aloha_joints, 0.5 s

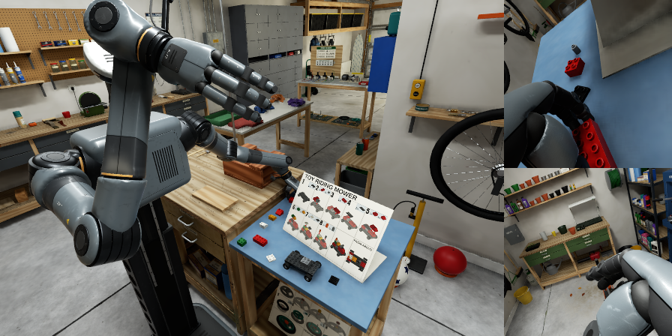R joints 78 17 -12 114 32 -114 101, 537 13 1608, 33 75 -57, 91 -41 -1, 96, tips 17 -13 122, 29 106 123, 6 107 125, -18 107 121. L joints -23 44 34 51 91 -50 -71, 168 731 840, -1 0 -100, -98 -19 1, 58, tips 16 -10 124, 27 -85 125, 6 -85 124, -13 -41 61. Torso joints 853. Base. Camera 832 -306 1687, -61 65 -46, 75 66 -7
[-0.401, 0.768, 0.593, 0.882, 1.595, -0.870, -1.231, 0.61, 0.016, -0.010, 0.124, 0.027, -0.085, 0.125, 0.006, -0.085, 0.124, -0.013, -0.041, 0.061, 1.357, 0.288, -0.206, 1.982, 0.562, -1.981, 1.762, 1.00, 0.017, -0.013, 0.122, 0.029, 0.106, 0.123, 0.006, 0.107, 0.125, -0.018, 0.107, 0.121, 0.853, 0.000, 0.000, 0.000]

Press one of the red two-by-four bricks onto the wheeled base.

[-0.677, 0.727, 0.619, 1.298, 1.610, -0.889, -1.096, 0.45, 0.018, -0.029, 0.121, 0.026, -0.074, 0.124, 0.006, -0.075, 0.123, -0.013, -0.042, 0.058, 1.355, 0.289, -0.204, 1.986, 0.563, -1.983, 1.762, 1.00, 0.017, -0.013, 0.122, 0.029, 0.106, 0.124, 0.006, 0.107, 0.125, -0.018, 0.107, 0.121, 0.853, 0.000, 0.000, -0.001]
